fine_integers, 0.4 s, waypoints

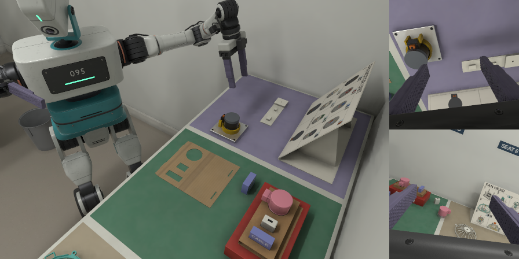R 445 -173 1166, 85 52 -7, 52 -83 19, 128. L 338 551 981, 25 14 -96, -43 90 2, 90. Base. Camera 1029 -46 1531, -64 37 -68, 50 87 1
44451,-17286,116634,-19941,-7743,-19597,12800,33779,55061,98137,-6207,27964,1192,8958,0,0,0

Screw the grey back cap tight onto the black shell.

44448,-17300,116632,-19952,-7734,-19602,12800,31256,57582,98036,-8441,26729,1296,8958,-1,-2,-1
